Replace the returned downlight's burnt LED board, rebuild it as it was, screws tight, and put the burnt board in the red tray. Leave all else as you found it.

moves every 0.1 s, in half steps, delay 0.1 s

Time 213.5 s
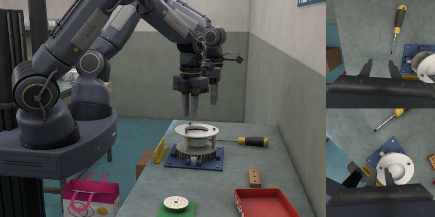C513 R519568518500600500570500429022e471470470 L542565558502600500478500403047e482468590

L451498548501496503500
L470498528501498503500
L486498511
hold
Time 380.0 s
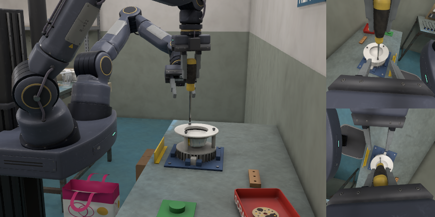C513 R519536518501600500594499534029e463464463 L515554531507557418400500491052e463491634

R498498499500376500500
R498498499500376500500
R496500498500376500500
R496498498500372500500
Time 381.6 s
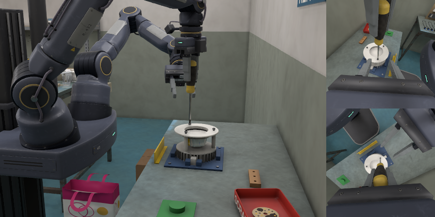C513 R519538518501600500569500572029e466466460 L515554531507557418400500491052e463491634

R498502499503630499500
R497502501501628498500
R498502499501628498500
R498502499503626499500
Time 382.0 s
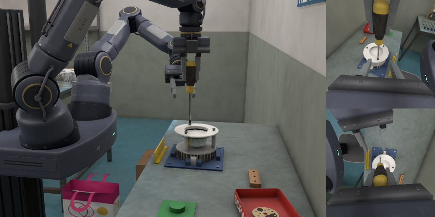C513 R519538518501600499599499490029e463463465 L515554531507557418400500491052e463491634

R498502499503626499500
R498502499501626498500
R498502499501626498500
R498502499501628498500
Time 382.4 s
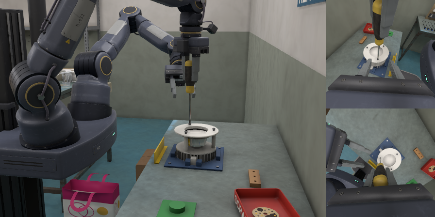C513 R519538518500600499554499416029e459461470 L515554531507557418400500491052e463491634

R498502499501626498500
R498502499501624498500
R499502497501628498500
R499502497500626500500
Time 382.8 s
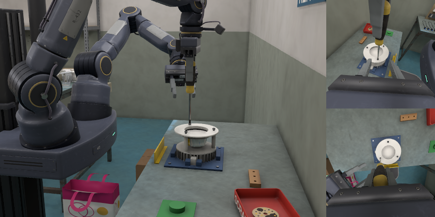C513 R519538518499600499468499405029e456460476 L515554531507557418400500491052e463491634

R499502497500626500500
R498502499500628500500
R496502498498628499500
R496502498498628499500
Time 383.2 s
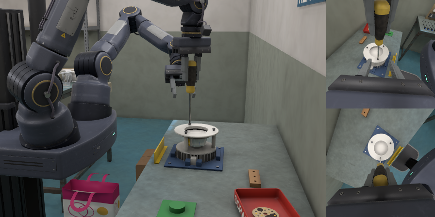C513 R519538518499600500406499465029e453459481 L515554531507557418400500491052e463491634

R496502498500628500500
R497504497500626500500
R496504498500628500500
R496502498500620500500
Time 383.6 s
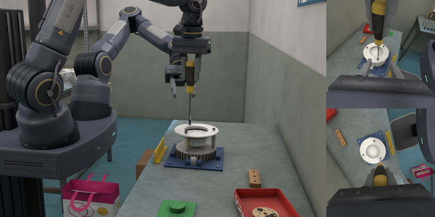C513 R519538518499600501415499552029e449459488 L515554531507557418400500491052e463491634

R498502499498576499500
R498502499500532500500
hold
R497502497500502500500
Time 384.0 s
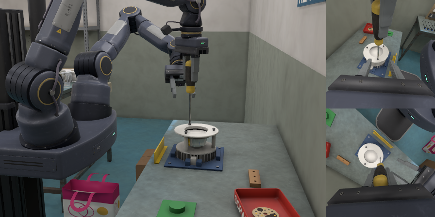C513 R519538518500600501446499584029e447459493 L515554531507557418400500491052e463491634

hold
hold
R496494498
R496488498500492500500
R496488498500450500500
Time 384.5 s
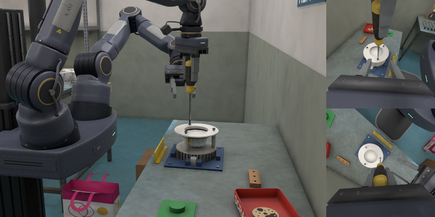C513 R519537518500600501445499583029e447459492 L515554532507557418400500491052e463491634

R498494499500404500500
R498498499500378500500
R497498497500378500500
R497496497500374500500
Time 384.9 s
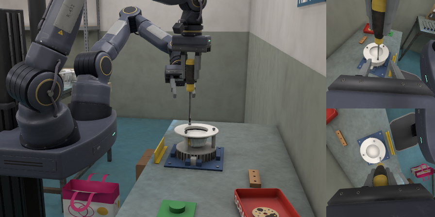C513 R519537518499600501405499532029e449458488 L515554531507557418400500491052e463491634

R496498498500376500500
R498498499500376500500
R498498499500376500500
R498498499500376500500
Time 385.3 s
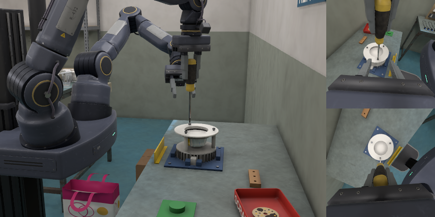C513 R519537518499600500416499446029e452459481 L515554532507557418400500491052e463491634

R498498499500376500500
R497498497500374500500
R497498497500374500500
R496498498500376500500
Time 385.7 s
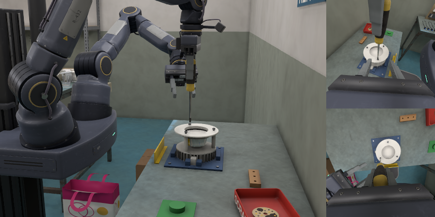C513 R519537518500600499501499400029e457460474 L515554531507557418400500491052e463491634

R498498499500376500500
R498498499500376500500
R498500499500376500500
R498500499500376500500
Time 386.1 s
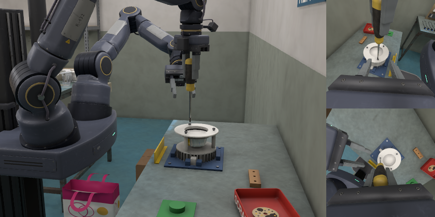C513 R519537518500600499571499429029e459461470 L515554531507557418400500491052e463491634

R498498499500372500500
R496498498500376500500
R496498498501376498500
R496498498501374498500
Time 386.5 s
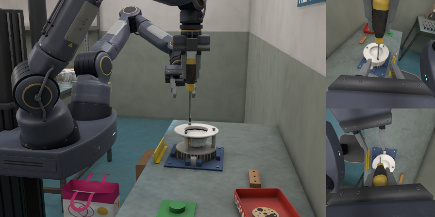C513 R519537518501600500599499512029e462463465 L515554532507557418400500491052e463491634

R498498499500378500500
R498500499498376499500
R498498499498376499500
R496498498500376500500
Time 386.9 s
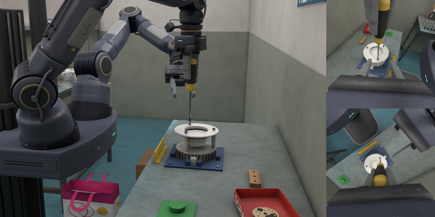C513 R519537518501600500544499590029e467467459 L515554532507557418400500491052e463491634

R496498498500372500500
R496498498500374500500
R496500498500384500500
R498506499500426500500
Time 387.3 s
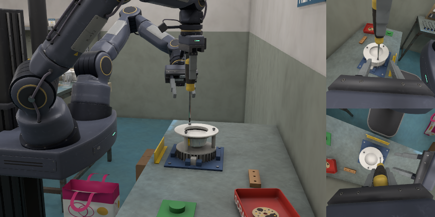C513 R519537518500600501467499594029e470470456 L515554531507557418400500491052e463491634

R499512497500478500500
R498510499500544500500
R496504498503594499500
R496502498501620498500
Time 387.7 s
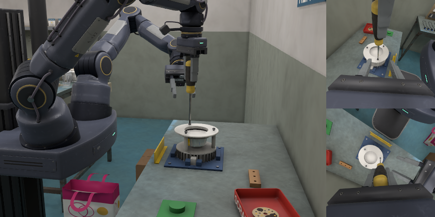C513 R519538518500600501466499594029e472472455 L515554531507557418400500491052e463491634

R498502499502628501500
R498502499502630501500
R498502499502626501500
R498502499500626500500
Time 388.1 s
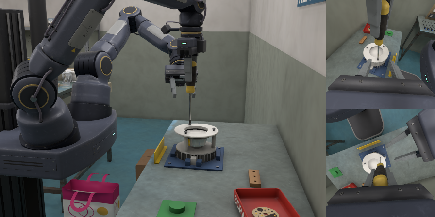C513 R519538518501600500552499586029e467467459 L515554531507557418400500491052e463491634

R498502499500628500500
R498502499501626498500
R498502499503628499500
R498502499503630499500
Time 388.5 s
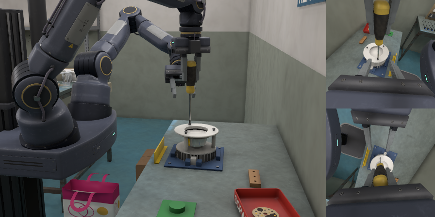C513 R519538518501600499599499513029e463464464 L515554531507557418400500491052e463491634

R498502499501628498500
R498502499501628498500
R498502499501626498500
R498502499503626499500
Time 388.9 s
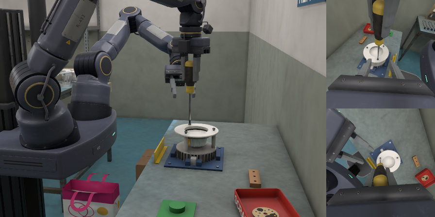C513 R519538518500600499563499423029e459461471 L515554532507557418400500491052e463491634

R498502499501626498500
R498502499501628498500
R498502499501628498500
R499502497501628498500
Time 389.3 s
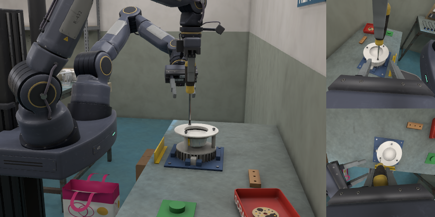C513 R519538518499600499490499400029e457460475 L515554532507557418400500491052e463491634

R499502497500626500500
R499502497500626500500
R498502499500626500500
R496502498501626498500
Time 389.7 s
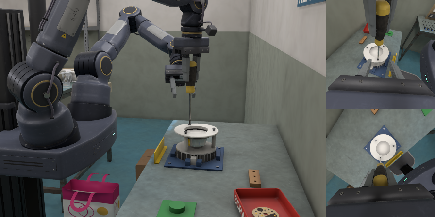C513 R519538518499600500411499455029e453459482 L515554531507557418400500491052e463491634

R496502498498628499500
R498502499500630500500
R498502499500628500500
R496502498500626500500
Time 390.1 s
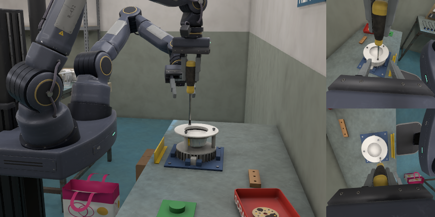C513 R519538518499600501405499532029e450459487 L515554532507557418400500491052e463491634

R496502498500618500500
R496502498500578500500
hold
hold
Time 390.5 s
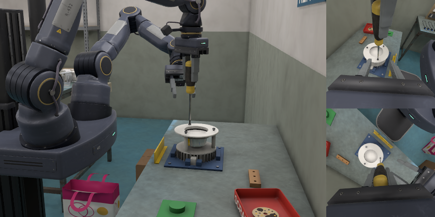C513 R519538518500600501445499584029e447459493 L515554532507557418400500491052e463491634

hold
R499494497
R498488499500492500500
R496488498500452500500
R496494498500406500500
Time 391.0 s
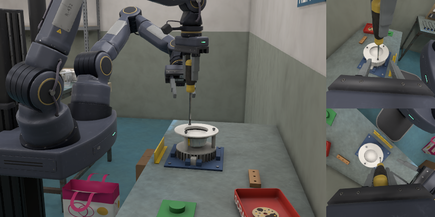C513 R519537518500600501441499581029e447459493 L515554532507557418400500491052e463491634

R497496497500380500500
R499498497500376500500
R498498499500374500500
R496498498500374500500
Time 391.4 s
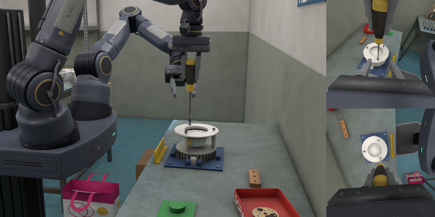C513 R519537518499600500401499510029e450458486 L515554531507557418400500491052e463491634

R496498498500376500500
R496498498500376500500
R498498499500374500500
R498498499500376500500
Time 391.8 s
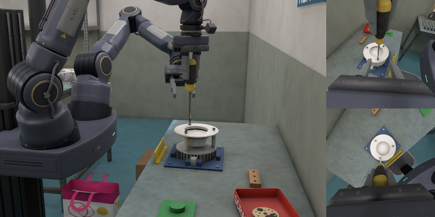C513 R519537518499600500430499428029e453459480 L515554532507557418400500491052e463491634

R498498499500376500500
R498498499500374500500
R499498497500372500500
R497498497500374500500
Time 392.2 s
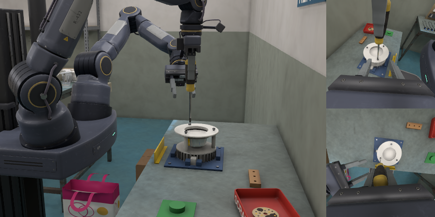C513 R519537518500600499511499401029e457460474 L515554531507557418400500491052e463491634

R496498498500374500500
R496498498500376500500
R498500499500374500500
R498500499500376500500
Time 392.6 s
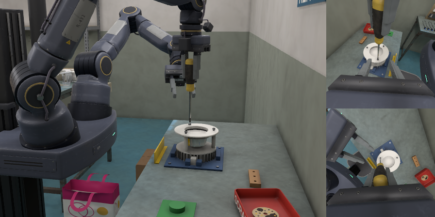C513 R519537518500600499585499447029e460461469 L515554532507557418400500491052e463491634

R498498499498376499500
R496498498498376499500
R496498498500374500500
R498498499500374500500
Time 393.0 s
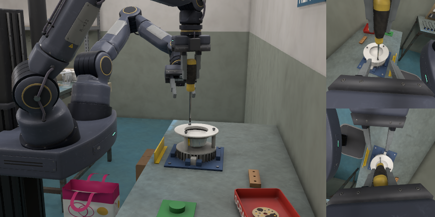C513 R519537518501600499594499534029e463464464 L515554532507557418400500491052e463491634

R498498499500376500500
R498498499500376500500
R496498498500376500500
R496498498500376500500
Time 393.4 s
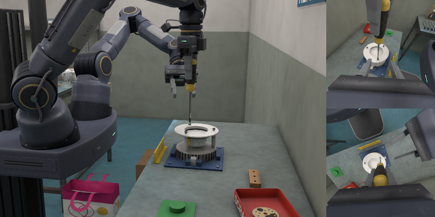C513 R519537518501600500532500595029e467467459 L515554532507557418400500491052e463491634

R496498498500374500500
R498500499500384500500
R498506499500424500500
R496512498500478500500
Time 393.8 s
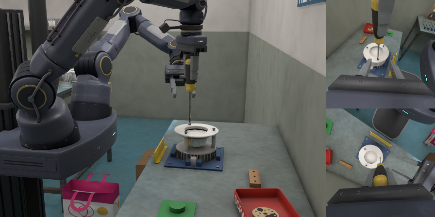C513 R519537518500600501448500585029e472472455 L515554531507557418400500491052e463491634

R496510498500540500500
R498504499503586499500
R498502499502610501500
R498502499500612500500
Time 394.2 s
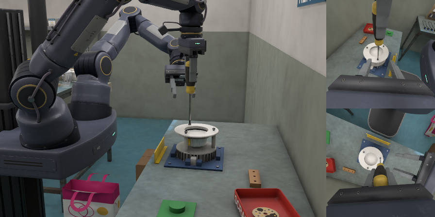C513 R519538518501600501484499599029e470470456 L515554531507557418400500491052e463491634

R498502499500614500500
R498502499502616501500
R498502499503614499500
R498502499501614498500
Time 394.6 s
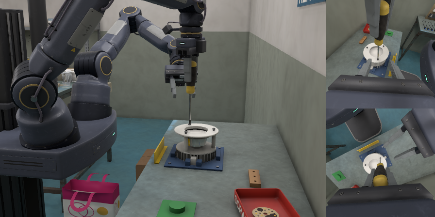C513 R519538518501600500568499574029e466466461 L515554531507557418400500491052e463491634

R498502499500614500500
R498502499502618501500
R498502499503618499500
R496502498501616498500
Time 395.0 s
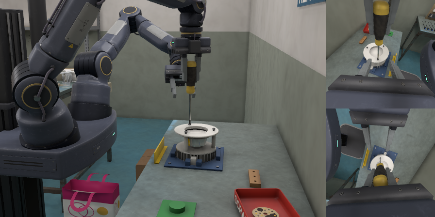C513 R519538518501600499599500513029e463464464 L515554531507557418400500491052e463491634

R498502499501618498500
R498502499503620499500
R498502499503618499500
R498502499503618499500
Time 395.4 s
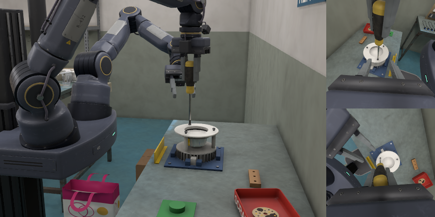C513 R519538518500600499573499431029e459461470 L515554531507557418400500491052e463491634

R498502499503622499500
R498502499502612501500
R498502499500578500500
R499502497501538498500
